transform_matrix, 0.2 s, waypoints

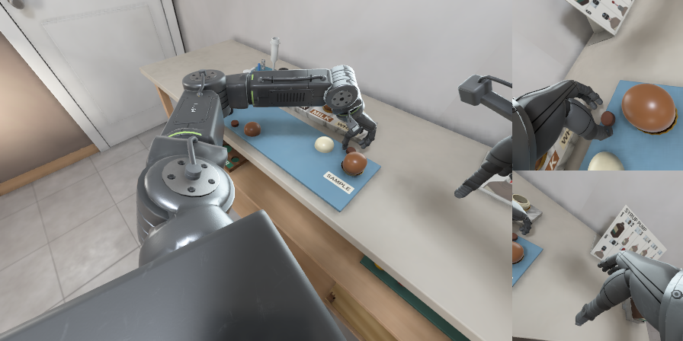R 468 74 206, 0 0 -100, 100 0 0, 81, tips 13 -10 103, 18 89 104, 3 90 105, -11 90 102, -24 88 86. L 540 316 42, 0 0 -100, -96 29 0, 41, tips 13 -12 105, 20 -66 106, 5 -66 105, -8 -34 55, -18 -33 50. Base. Camera 89 70 444, 30 56 -77, 88 -47 0
right matrix: 0.000 1.000 -0.003 0.468 1.000 0.000 -0.001 0.074 -0.001 -0.003 -1.000 0.206; gripper: 0.081; thumb: 0.013 -0.010 0.103; index: 0.018 0.089 0.104; middle: 0.003 0.090 0.105; ring: -0.011 0.090 0.102; little: -0.024 0.088 0.086
left matrix: -0.292 -0.956 0.002 0.540 -0.956 0.292 -0.003 0.316 0.003 -0.003 -1.000 0.042; gripper: 0.041; thumb: 0.013 -0.012 0.105; index: 0.020 -0.066 0.106; middle: 0.005 -0.066 0.105; ring: -0.008 -0.034 0.055; little: -0.018 -0.033 0.050
base: 0.000 0.000 0.000

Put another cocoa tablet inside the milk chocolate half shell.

right matrix: 0.000 1.000 -0.002 0.467 1.000 0.000 0.000 0.074 0.000 -0.002 -1.000 0.206
left matrix: -0.292 -0.956 0.001 0.539 -0.956 0.292 -0.003 0.317 0.003 -0.002 -1.000 0.034; index: 0.020 -0.065 0.106; middle: 0.005 -0.066 0.106; ring: -0.008 -0.034 0.054; little: -0.018 -0.033 0.049
base: 0.000 -0.001 0.000
